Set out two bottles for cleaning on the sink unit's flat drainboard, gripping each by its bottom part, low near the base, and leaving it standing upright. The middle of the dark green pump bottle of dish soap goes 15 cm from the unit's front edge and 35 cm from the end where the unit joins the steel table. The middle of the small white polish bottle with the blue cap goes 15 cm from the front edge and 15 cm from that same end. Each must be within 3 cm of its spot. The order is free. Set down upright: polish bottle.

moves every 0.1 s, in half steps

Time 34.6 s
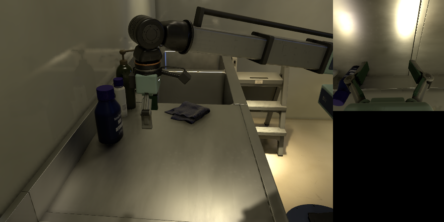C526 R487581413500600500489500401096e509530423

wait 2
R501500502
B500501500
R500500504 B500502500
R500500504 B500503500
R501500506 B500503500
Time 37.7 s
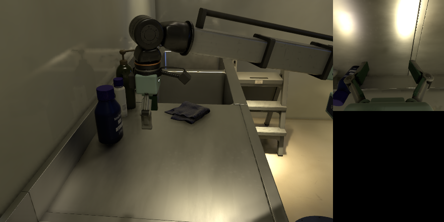C526 R487581413500600500489500401096e510530420

R504500538 B500514500
R505500540 B500515500
R504500538 B500516500
R504500538 B500516500
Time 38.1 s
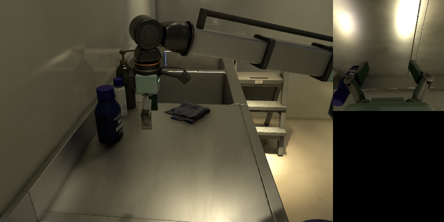C526 R487581413500600500489500401096e510530420

R506500542 B500516500
R506500542 B500516500
R506500542 B500517500
R504500543 B500517500
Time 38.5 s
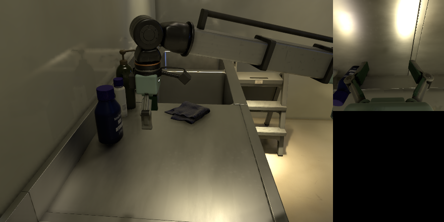C526 R487581413500600500489500401096e510530419

R505500545 B500517500
R506500546 B500517500
R506500546 B500518500
R505500545 B500518500
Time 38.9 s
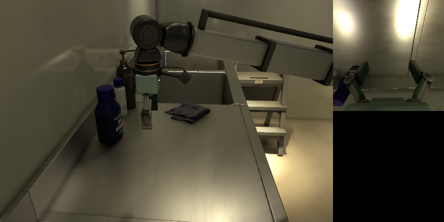C526 R487581413500600500489500401096e510530418

R506500546 B500518500
R506500546 B500518500
R506500546 B500518500
R504500547 B500519500
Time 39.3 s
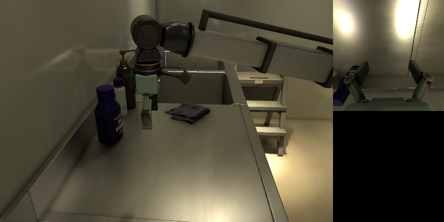C526 R487581413500600500489500401096e511530417

R505500549 B500519500
R505500549 B500519500
R507500548 B500518500
R506500551 B500519500
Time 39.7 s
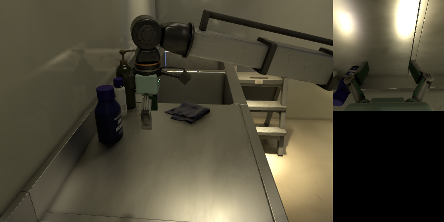C526 R487581413500600500489500401096e511531416

R505500549 B500519500
R506500546 B500519500
R505500549 B500519500
R506500551 B500519500
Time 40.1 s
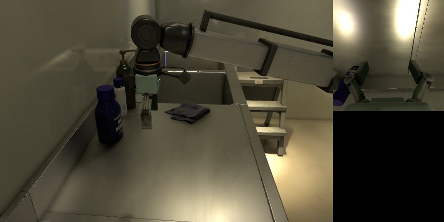C526 R487581413500600500489500401096e511531416

R505500549 B500519500
R505500549 B500519501
R505500549 B500519500
R506500546 B500519500
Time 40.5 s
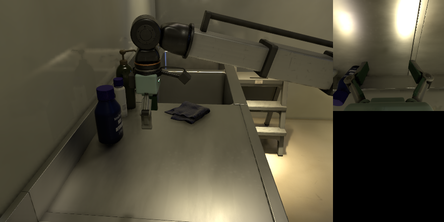C526 R487581413500600500489500401096e511531414

R505500549 B500519500
R506500551 B500518500
R507500548 B500518500
R507500548 B500518500
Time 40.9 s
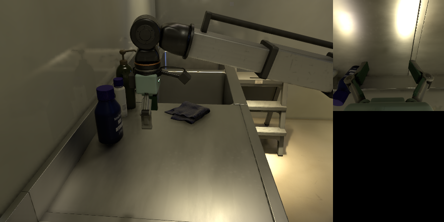C526 R487581413500600500489500401096e511531414

R506500546 B500519500
R505500545 B500519500
R504500547 B500518500
R504500547 B500517500
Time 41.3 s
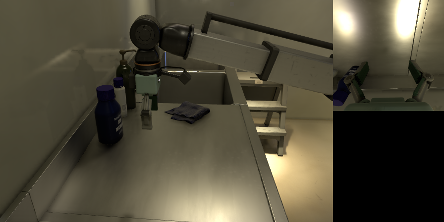C526 R487581413500600500489500401096e511531413

R504500547 B500517500
R505500545 B500518500
R505500545 B500518500
R507500544 B500517500
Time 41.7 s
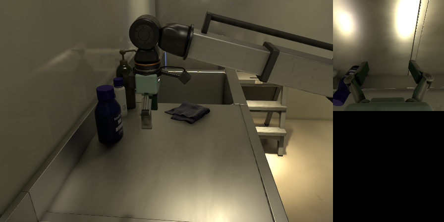C526 R487581413500600500489500401096e511531412

R507500544 B500516500
R506500542 B500516500
R504500543 B500516500
R503500541 B500516500
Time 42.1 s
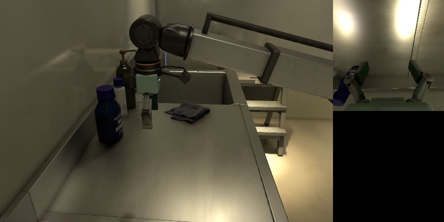C526 R487581413500600500489500401096e511531411

R503500541 B500516500
R505500540 B500515500
R504500538 B500515500
R506500538 B500514500
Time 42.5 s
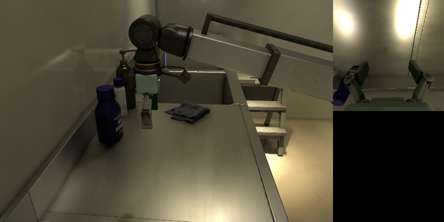C526 R487581413500600500489500401096e511531411

R505500536 B500514500
R505500536 B500513500
R504500534 B500513500
R503500532 B500513500
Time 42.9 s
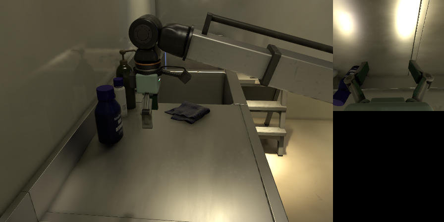C526 R487581414500600500489500401096e511531410

R503500532 B500513500
R503500532 B500512500
R503500532 B500511500
R504500529 B500511500
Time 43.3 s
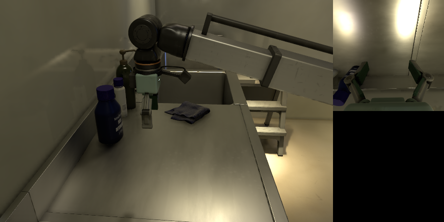C526 R487581414500600500489500401096e511531410

R503500528 B500511500
R502500526 B500511500
R502500526 B500510500
R504500525 B500509500
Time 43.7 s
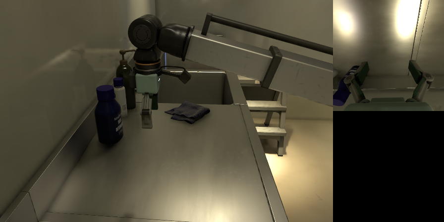C526 R487581414500600500489500401096e510531409

R503500523 B500508500
R502500521 B500508500
R501500520 B500508500
R503500519 B500507500
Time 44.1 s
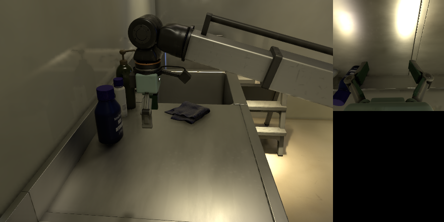C526 R487581414500600500489500401096e510531409

R503500519 B500506500
R502500517 B500506500
R501500515 B500506500
R502500513 B500505501
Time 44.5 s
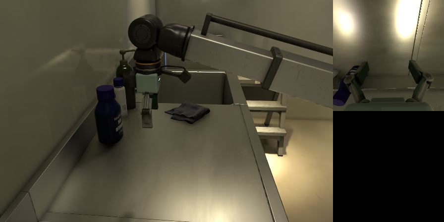C526 R487581414500600500489500401096e510531409

R502500513 B500504500
R501500511 B500504500
R500500509 B500504500
R501500506
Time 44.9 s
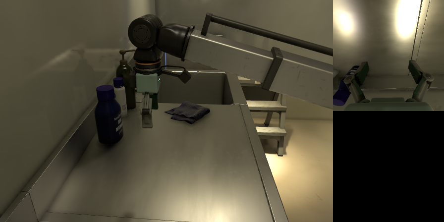C526 R487581414500600500489500401096e510531408

R501500506 B500502500
hold
R499500503 B500502500
hold
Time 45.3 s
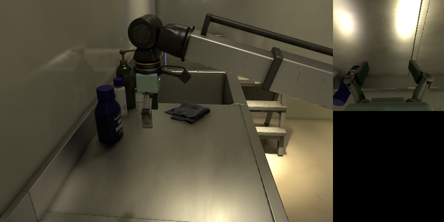C526 R487581414500600500489500401096e510531408

hold
R501502502
hold
hold
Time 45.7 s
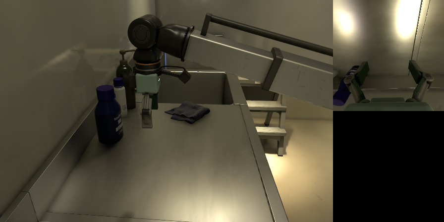C526 R487581414500600500489500401096e510531408

R500500500
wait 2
R499504512494508501467
R497510526487518502500
R496516540479530504500
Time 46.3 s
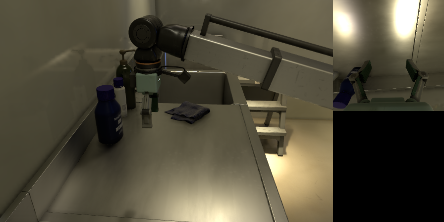C526 R487582416499600497484496401075e510531411

R494520550475538504500
R494520555471542506500
R493520557471542506500
R494520559470542506500
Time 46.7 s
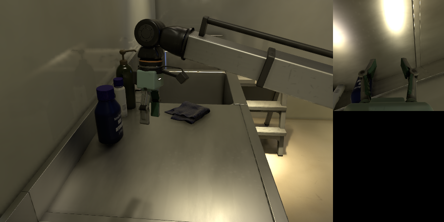C526 R486585425494598482463481409063e511535425

R493522557470542506500
R494522559469544505500
R494522559469544505500
R493520557471544504500
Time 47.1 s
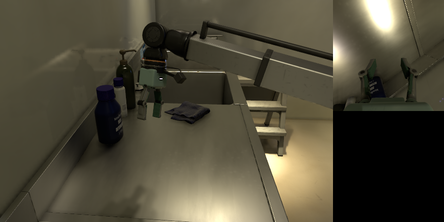C526 R484589434485594468444466425063e514540440

R491522558471544506500
R491522558471544506500
R492522560470542506500
R494520559470542506500
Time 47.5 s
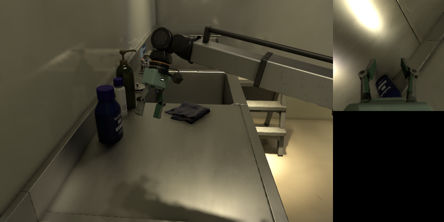C526 R483592443474587458430453446063e519546453

R494520559470542506500
R492520560471544506500
R492520560471544506500
R492522560471544506500
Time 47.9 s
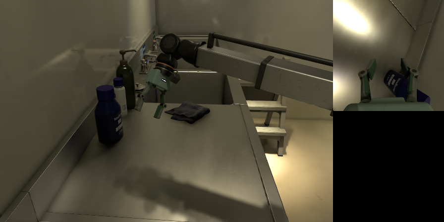C526 R482595453461579453422444472063e524553465

R492522560469544505500
R492520560470544506500
R492520560470544506500
R493522562471542506500
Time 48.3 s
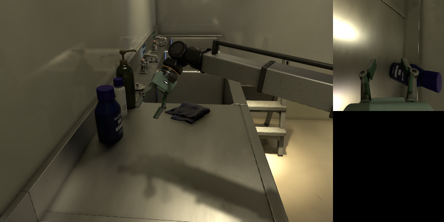C526 R481598461449570451420440498063e530560474

R493520562471542506500
R493522562471542504500
R493522562471544504500
R492520560470544506500
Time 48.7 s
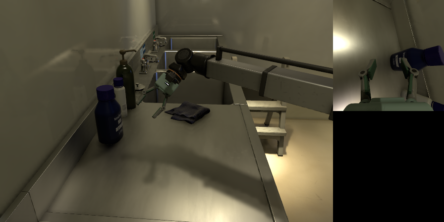C526 R480602472434560454425441529063e535568481

R493520562470544506500
R493520562470544506500
R491520563471544506500
R493522562471544506500
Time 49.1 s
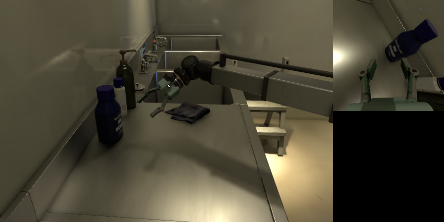C526 R478605482422551463437445556063e541575486

R493522562471544506500
R493522562471544504500
R493522562469544505500
R494522564471544504500
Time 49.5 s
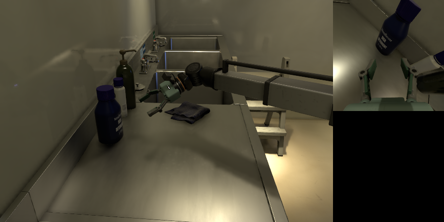C526 R477609491414544474455455577063e544582489

R494520564470544506500
R494520564471544506500
R493522562471544506500
R491524561471544506500
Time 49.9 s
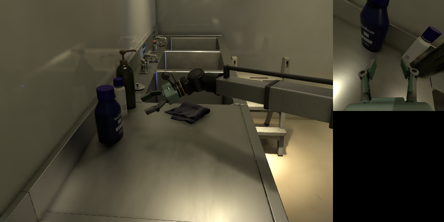C526 R476612502408538489476468592063e546588490

R490522559471544506500
R488524556470542506500
R486526552471542506500
R481528546470544506500
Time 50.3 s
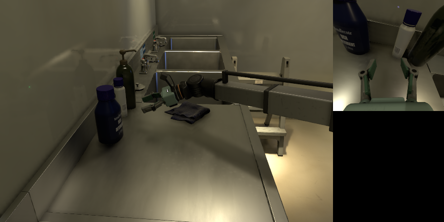C526 R475616509406535503496481598063e546593490

R476528541471544506500
R472528532473540505500
R472524525477534503500
R480518514486522503500
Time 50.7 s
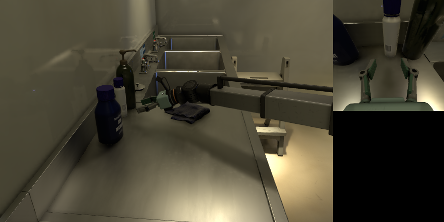C526 R471620515408534518518496598063e541597488

R489508505492512502500
R496504500
hold
hold
R500500500
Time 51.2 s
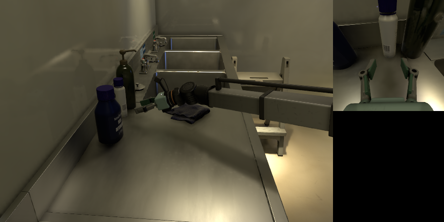C526 R469621516409534522524500597063e540598487

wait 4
R490504503
R477510507
R456520511
R441526516
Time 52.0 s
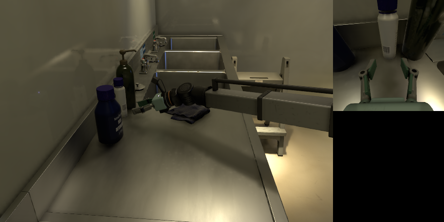C526 R465623517409534522523500597063e537600488

R429526520
R423524521
R424518518
R428512517
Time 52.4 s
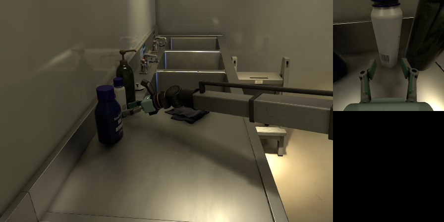C526 R455626520409534522523500597063e526603491

R440506515
R453504513
R471502508
hold
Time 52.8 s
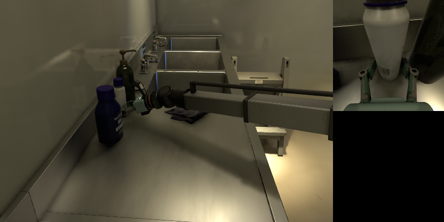C526 R446627522409534522523500597063e518604494

hold
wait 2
R500500500500500500479
hold
hold
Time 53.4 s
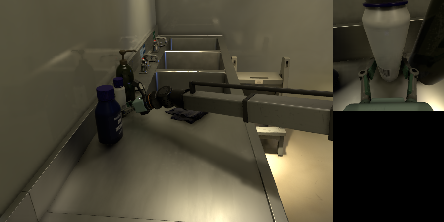C526 R446627522409534522523500597059e517604494

hold
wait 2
R502494499
R505482497500500500494
R519468488
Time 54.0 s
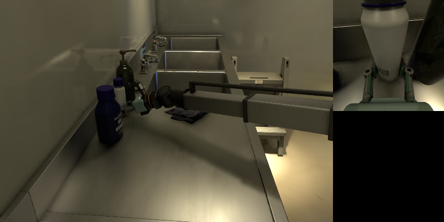C526 R446627522409534522523500597047e517604494

R536456473
R553454455
R565456438
R568462427
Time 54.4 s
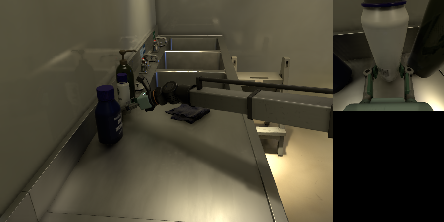C526 R453620516409534522524500597047e524598488

R564470423
R554478430
R541486443
R527490461
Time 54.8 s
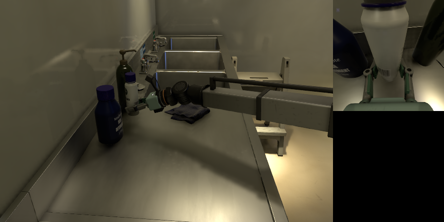C526 R462616505409534522524500597047e533594477

hold
hold
hold
hold
R510498488500498500500
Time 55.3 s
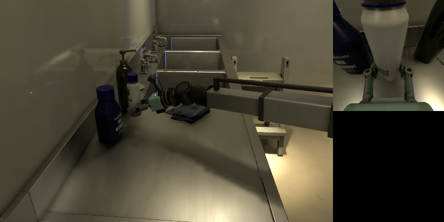C526 R464616503409534522523500597047e535593475

R518498473500494500500
R535498449500488500500
R549498428500480500500
R563498407500474500500
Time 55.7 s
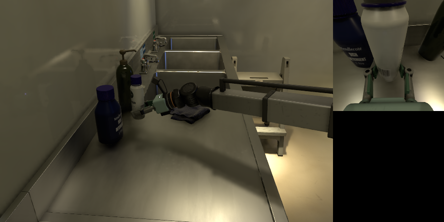C526 R469616495407534516517500599047e540593471

R575498395500470500500
R581498385500468500500
R582498380500468500500
R584498379500468500500
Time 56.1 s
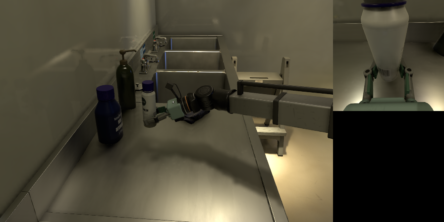C526 R481615477406534500500500600047e553593463

R583500377500468500500
R584500379500466500500
R582498380500466500500
R582498380500466500500
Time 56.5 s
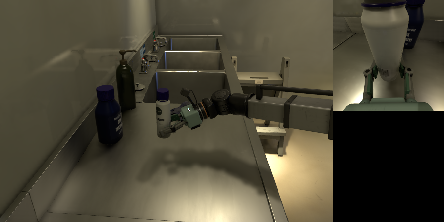C526 R495615458407534484483499598047e565593453

R582498380500466500500
R584498379499466498500
R584498379499466498500
R584498379500466500500
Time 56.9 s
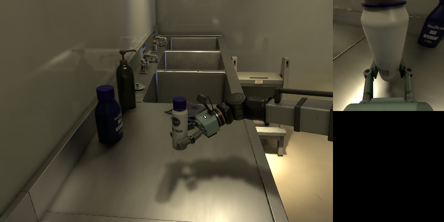C526 R508615439412535467465500594047e576592443

R585498381498468501500
R585498381498468501500
R585500381500468500500
R583502381500468500500
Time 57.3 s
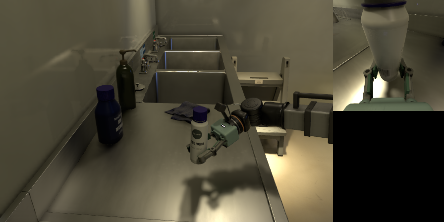C526 R521615420419534453449500586047e586592433

R580508388500468500500
R572518398499472498500
R560530416499476498500
R546544436499482498500
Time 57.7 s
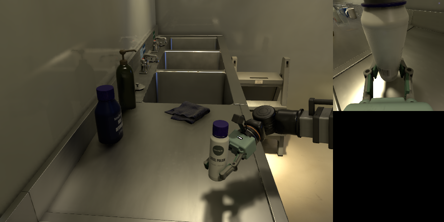C526 R532618404427534441437500578047e593593424

R533552454500488500500
R520550472
R512544485
R505530493
